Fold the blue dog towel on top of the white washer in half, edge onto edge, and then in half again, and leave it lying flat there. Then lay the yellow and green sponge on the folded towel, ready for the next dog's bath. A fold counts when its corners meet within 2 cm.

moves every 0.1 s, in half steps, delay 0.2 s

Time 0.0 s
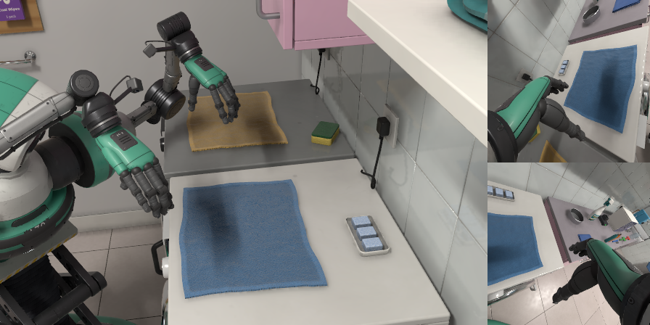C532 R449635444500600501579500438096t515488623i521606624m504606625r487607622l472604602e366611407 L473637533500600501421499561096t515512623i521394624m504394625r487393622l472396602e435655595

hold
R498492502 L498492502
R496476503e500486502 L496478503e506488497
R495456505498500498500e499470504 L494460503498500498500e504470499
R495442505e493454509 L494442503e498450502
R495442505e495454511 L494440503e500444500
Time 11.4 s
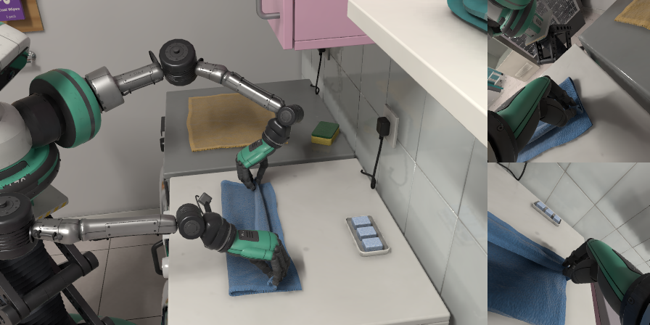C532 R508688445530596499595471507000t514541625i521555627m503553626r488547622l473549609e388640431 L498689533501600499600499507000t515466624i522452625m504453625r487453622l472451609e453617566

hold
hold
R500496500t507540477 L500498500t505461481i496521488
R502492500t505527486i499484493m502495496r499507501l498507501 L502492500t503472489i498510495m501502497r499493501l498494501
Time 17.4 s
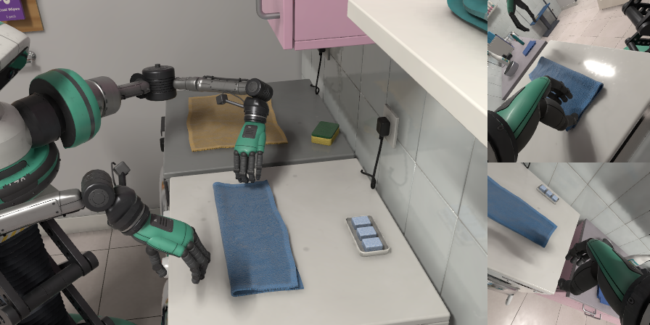C532 R465660421501600500600499507045t515517624i521576625m504576626r487577622l472579609e360622393 L495682534499600498541502591036t515478624i521427625m504428625r488427622l472425609e436635594

L536496500500562500500
L536502494498564500500
L536508494498564500500
L532514496498562502500
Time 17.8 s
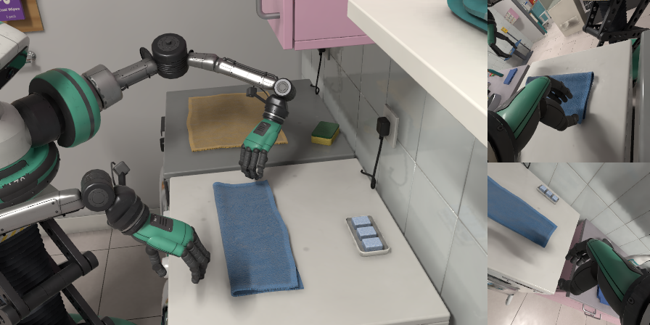C532 R465660421501600500600499507045t515517624i521576625m504576626r487577622l472579609e360622393 L502681535497600498576503565036t515479624i521427625m504428626r488427622l472425609e449616575

L522516499500562502500
L512518501500560502500
L504514500500546500500
L500510500500530500500
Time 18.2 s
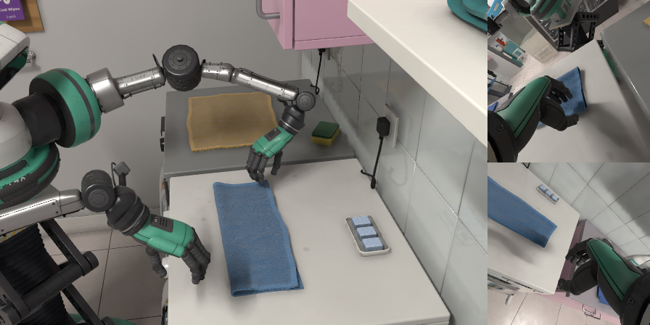C532 R465660420501600500600499507045t515517624i521576625m504576626r487577622l472579609e360622393 L507684534494600499597506523036t515479624i521427625m504428626r488427622l472425609e457619556

hold
hold
hold
L500514500
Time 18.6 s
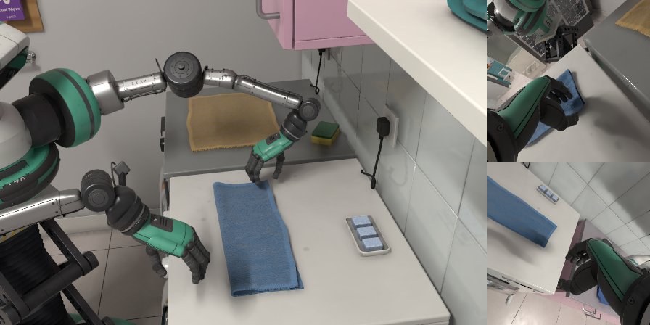C532 R465660421501600500600499507045t515517624i521576625m504576626r487577622l472579609e360622393 L507685534495600499599505514036t515479624i521427625m504428626r488427622l472425609e458620553

L500526500502500498500
L500530500
L500524500
R498498500 L498516500
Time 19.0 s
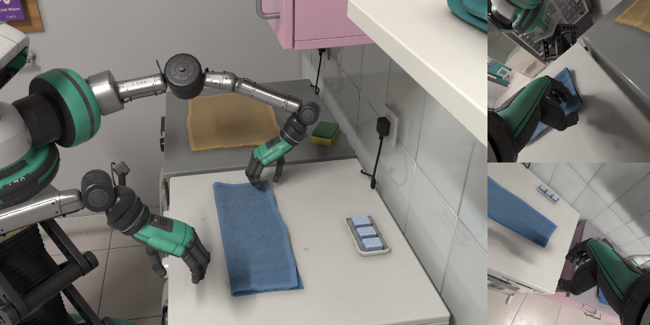C532 R465660421501600500600499507045t515517624i521576625m504576626r487577622l472579609e360622393 L507689534496600500599504514036t515479624i521427625m504428626r488427622l472425609e458622553

L498508500
hold
R500500500 Lm500499500
hold
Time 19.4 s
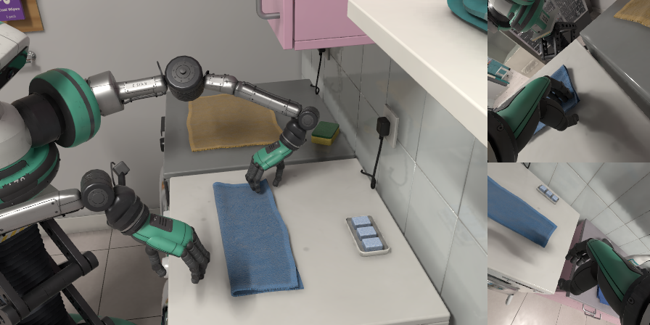C532 R465660421501600500600499507045t515517624i521576625m504576626r487577622l472579609e360622393 L507691534495600500599504514035t515479624i521428625m504429625r488427622l472425609e458623552

hold
L500504500t500494500i500505500m500504500r500505500l500505500
L500504500498500500500
Lt500495500i500505500m500504500r500505500l500505500
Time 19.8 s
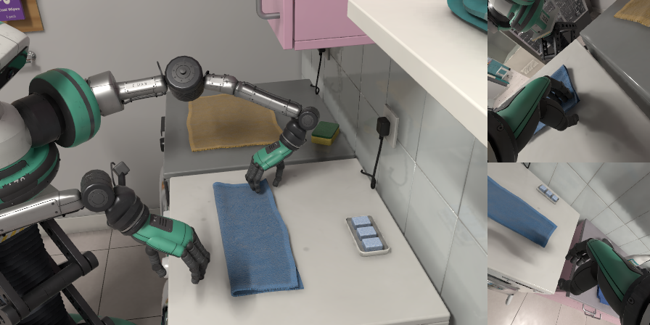C532 R465660421501600500600499507045t515517624i521576625m504576626r487577622l472579609e360622393 L507692534495600500599505514031t515476625i521430625m504430625r488429622l472428609e458623552

L502504502500500500500t500495500i500505500m500504500r500505500l500505500
Lt500496500i500505500m500504501r500505500l500505500
Lt500496500i500505500m500504501r500505500l501506500
Lt500496500i500505500m500504500r500505500l501506500
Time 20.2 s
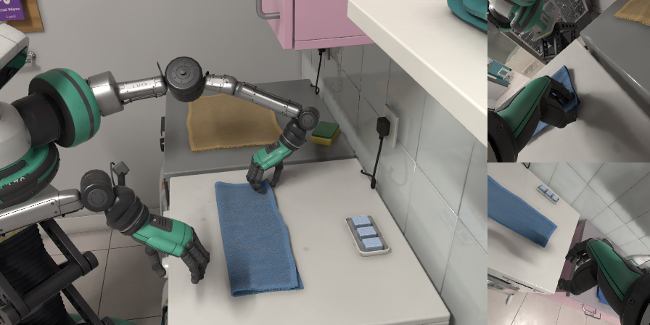C532 R465660421501600500600499507045t515517624i521576625m504576626r487577622l472579609e360622393 L507692534495600499599505514020t515470625i521435626m504435625r488436622l472434609e458623552

Lt500496500i500506500m500505500r500505500l500506500
Lt499495500i500506500m500505500r500506500l500505500
Lt499495500i500506500m500505500r500506500l500505500
Lt500495500i500506500m500505500r500506500l500506500
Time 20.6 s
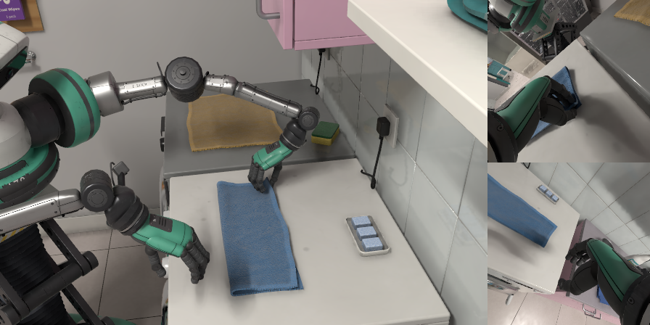C532 R465660421501600500600499507045t515517624i521576625m504576626r487577622l472579609e360622393 L507691534495600499599505514010t515465625i521441626m504441625r488441622l472441609e458623552

Lt500495500i500507500m500505501r500506500l500505500
Lt500495500i500507499m500505500r500506499l500506500
Lt500493500i500508498m500505500r500506499l500505500
Lt500492499i500504499m500506500
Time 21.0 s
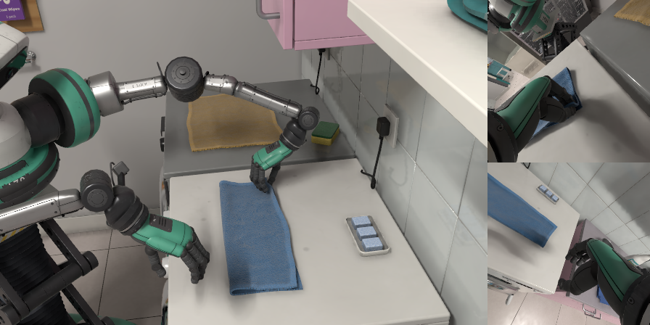C532 R465660421501600500600499507045t515517624i521576625m504576626r487577622l472579609e360622393 L507691534495600499599505514001t515462625i521446627m504446626r487449622l472447610e458623552

Lt501497499m500506500r500503500
L500496502t502487496i499509497m500504498
L500482502t504471488i498517493m501507495
L494464499t506457478i497523489m501510493
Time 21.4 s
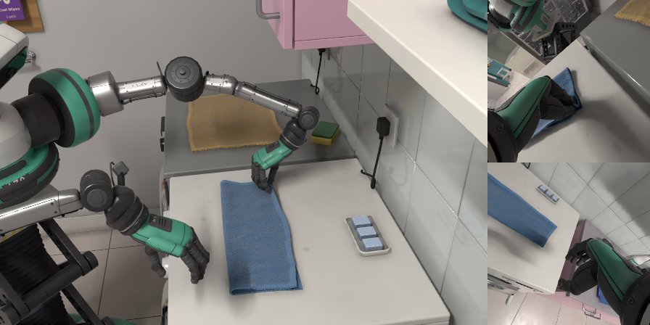C532 R465660421501600500600499507045t515517624i521576625m504576626r487577622l472579609e360622393 L507690534495600499599505514000t514462626i522448626m504449626r487453621l472451609e458623552

L485448494t506455475i496525488m501512493
L477438489
L470436487e485456528
L466442486
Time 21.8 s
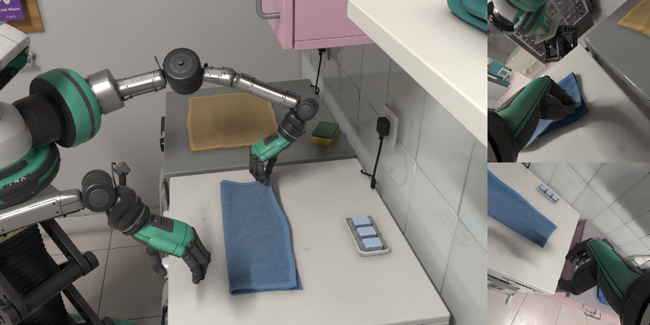C532 R465660421501600500600499507045t515517624i521576625m504576626r487577622l472579609e360622393 L504682533495600499599505514000t514459625i522449626m506448626r487453622l472451609e456617557

L468454486
L481474490
L494490497
hold
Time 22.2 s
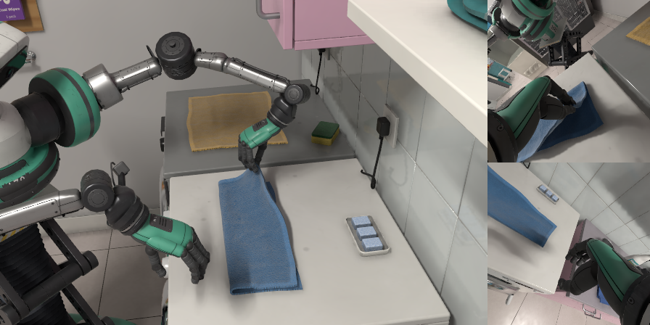C532 R465660421501600500600499507045t515517624i521576625m504576626r487577622l472579609e360622393 L498672530496600499599504514000t515459625i522449626m506448626r487453622l472451609e453610562

hold
hold
L507516505
L513532509
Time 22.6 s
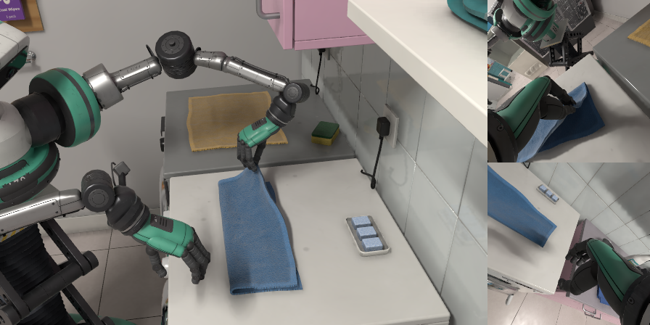C532 R465660421501600500600499507045t515517624i521576625m504576626r487577622l472579609e360622393 L498672530495600499599505514000t515459625i522449626m506448626r487453622l472451609e453610562

L518548512500500502500
L517552510
L513552511
L509546507
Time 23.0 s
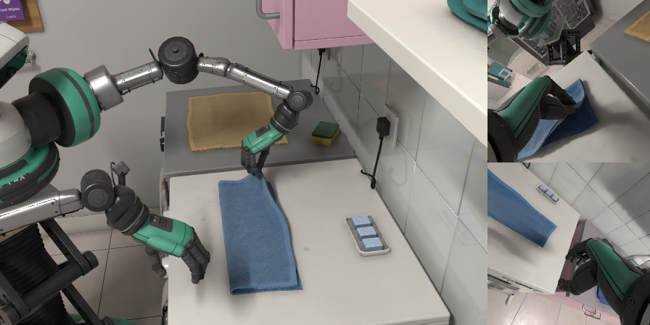C532 R465660421501600500600499507045t515517624i521576625m504576626r487577622l472579609e360622393 L501681532494600499599506514000t515459625i522449626m506448626r487453622l472451609e455615559

L505540507
L502530504
L500516502
hold
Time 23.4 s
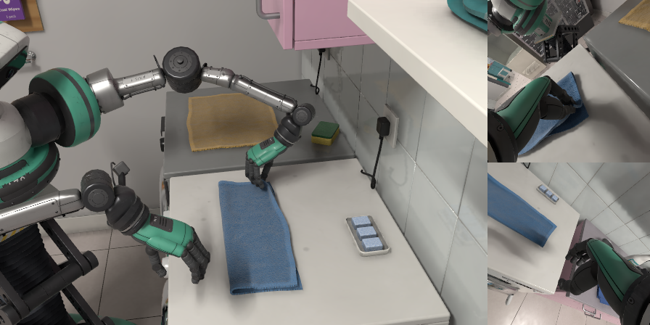C532 R465660421501600500600499507045t515517624i521576625m504576626r487577622l472579609e360622393 L503690533494600499599506514000t515459625i522449626m506448626r487453621l472451609e457619557

hold
L500500500
hold
hold
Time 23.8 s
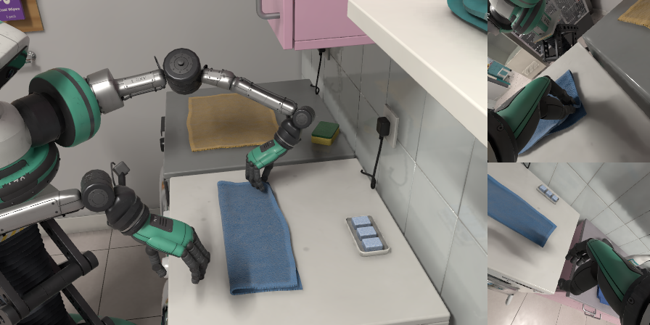C532 R465660421501600500600499507045t515517624i521576625m504576626r487577622l472579609e360622393 L503690533494600499599506514000t515459625i522449626m506448626r487453621l472451609e457619557

L500496500t506457476r500499500
L500492500t504471486i498513494m498504496r499492501l498493501
L502484502t501500497i499491501m498488500r499484501l498484501
L504478502t501521499i499480500m498475501r500477501l499475500
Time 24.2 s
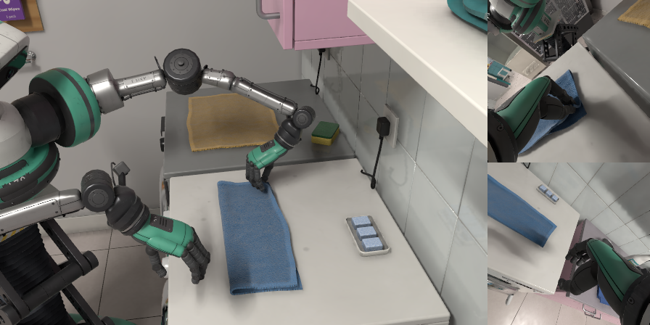C532 R465660421501600500600499507045t515517624i521576625m504576626r487577622l472579609e360622393 L503690533494600499599506514000t514459625i522448626m506448626r487451622l472449610e457619557

L504476500t501527500i499476499m499479500r500478500l501481499
L502478500500498500500t500523500i499482498m500487499r501486499l501489499
L502476500500486498500t500509500i500492499l502494499
L502472500500472498500t500501500i500499500m500499500
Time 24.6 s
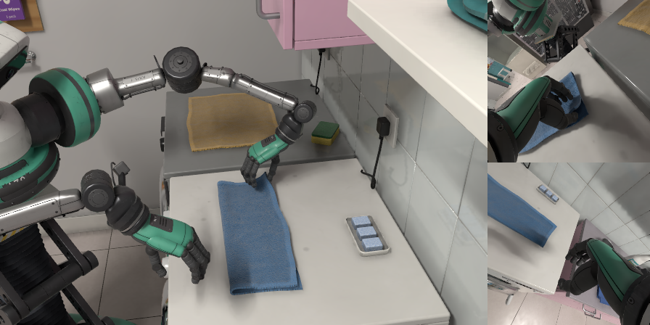C532 R465660421501600500600499507045t515517624i521576625m504576626r487577622l472579609e360622393 L504685533494600499599506515045t515483624i521424625m504424625r487424622l471424610e456618557

L500470502500456498500r500499500
L496470502500444498500
L492470503500438498500e471482566
L488470501500436498500
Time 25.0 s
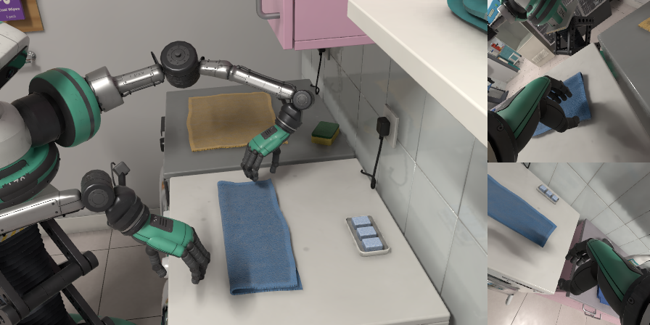C532 R465660421501600500600499507045t515517624i521576625m504576626r487577622l472579609e360622393 L504679533497600498588504547045t515483624i521424625m504423625r487423622l473422609e454615564

L480476502500436498500
L474484503500436500500
L472494505500438500500
L472502501500442500500
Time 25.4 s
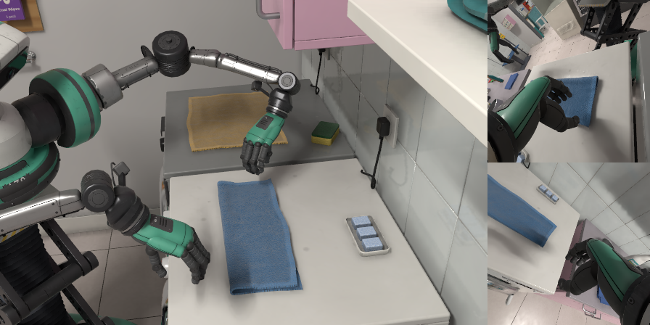C532 R465660420501600501600499507045t515517624i521576625m504576626r487577622l472579609e360622393 L500675534499600498563502577045t515483624i521424625m504424625r487423622l473422609e444616582

L471508495500444500500e445656563
L473512493500440500500
L480518502502436500500
L484522504502434500500
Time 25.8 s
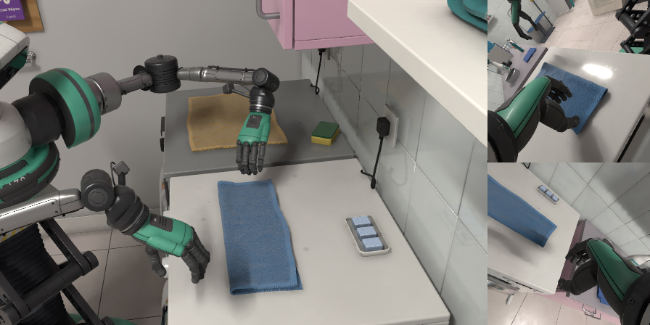C532 R465660421501600500600499507045t515517624i521576625m504576626r487577622l472579609e360622393 L495677533500600498527502596044t515483624i521424625m504424625r487423622l473422609e433644595

L488522503502448502500
L494520503500464502500
L498516500500482500500
L500512500
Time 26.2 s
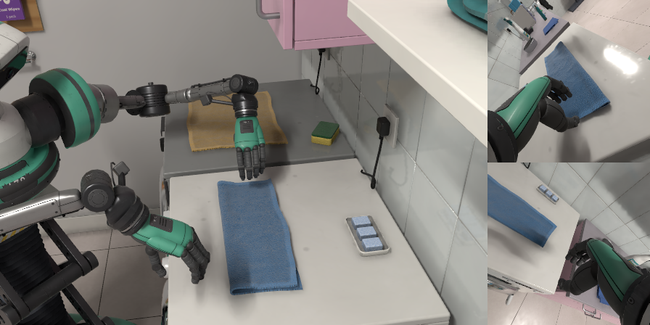C532 R465660421501600500600499507045t515517624i521576625m504576626r487577622l472579609e360622393 L493681534500600499489501599044t515483624i521424625m504424625r487423622l473422609e424658597

hold
hold
hold
L500506500
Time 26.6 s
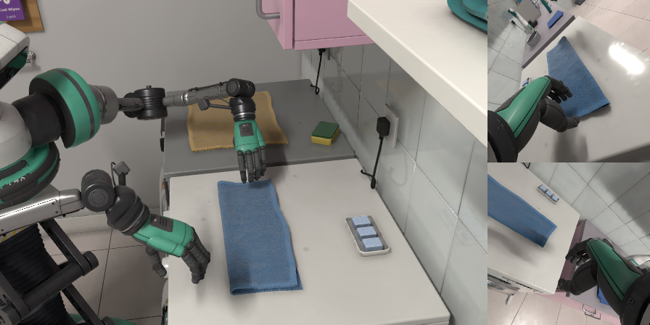C532 R465660421501600500600499507045t515517624i521576625m504576626r487577622l472579609e360622393 L493682534501600499487501599044t515483624i521424625m504424625r487423622l473422609e423659597

L504526504502502502500
L509544505
L509548505
L504542504500502500500
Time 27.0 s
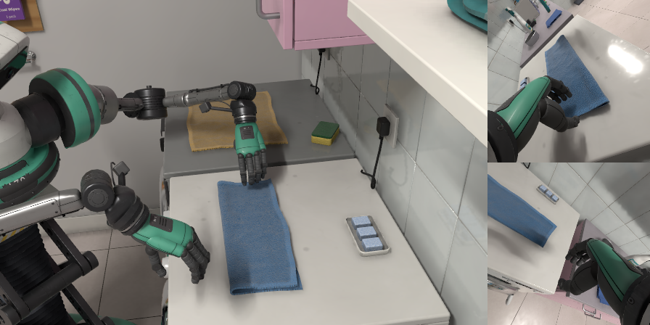C532 R465660421501600500600499507045t515517624i521576625m504576626r487577622l472579609e360622393 L493687534500600500487500599044t515483624i521424625m504424625r487423622l473422609e423660597

L500526502
L500512500
hold
hold
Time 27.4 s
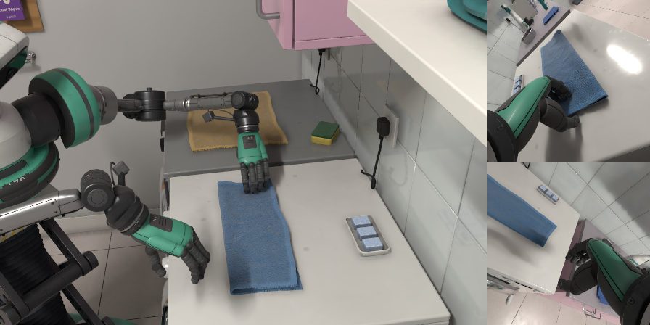C532 R465660420501600500600499507045t515517624i521576625m504576626r487577622l472579609e360622393 L494692534500600500488500599044t515483624i521424625m504424625r487423622l473422609e423661596

L500510500t500499500i500500501m500500501r500501500l500501500
L500510498t500495500i500504500m500504500r500505500l500505500
Lt500495500i500505500r500505500
Lt500495500i500505500m500504501r500505500l500505500
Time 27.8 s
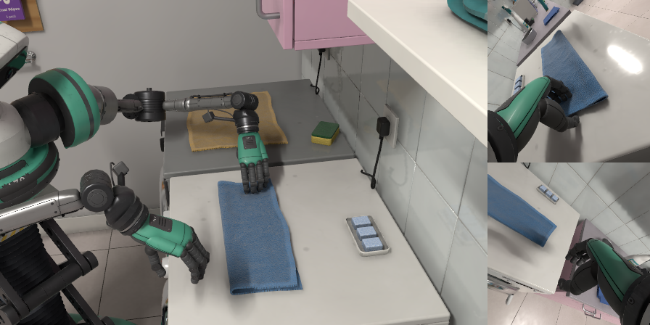C532 R465660421501600500600499507045t515517624i521576625m504576626r487577622l472579609e360622393 L494692534500600499488501599039t515480624i521427625m504426625r487426622l473425609e423661596

Lt500496500m500504501r500505500l500505500
Lt500496500i500505500m500504500r500505500l500505500
Lt500496500i500505500m500505500r500505500l500505500
Lt500495500i500505500m500505500r500505500l500505500
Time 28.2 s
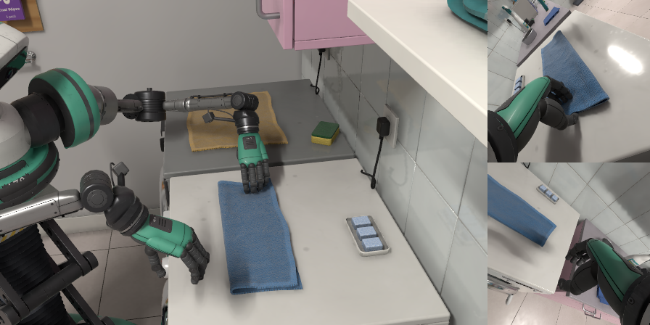C532 R465660420501600500600499507045t515517624i521576625m504576626r487577622l472579609e360622393 L494692534500600499488501599030t515475625i521431625m504431625r487432622l472431609e423661596

Lt500495500i500505500r500505500l500505500
Lt500495500i500505500m500504500r500506500l500505500
Lt500495500i500505500m500504500r500506500l500505500
Lt500495500i500505500m500504501r500506500l500505500
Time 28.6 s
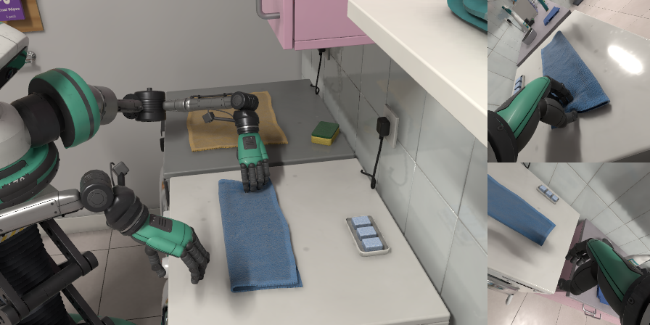C532 R465660420501600500600499507045t515517624i521576625m504576626r487577622l472579609e360622393 L494692534500600499488501599021t515470625i521435625m504435625r487438622l472437609e423661596

Lt500495500i500505500m500504501r500506500l500505500
Lt499495500i500506500m500504500r500506500l500505500
Lt499495500i500506500m500505500r500506500l500505500
Lt500494500i500506500m500505500r500506499l500505500
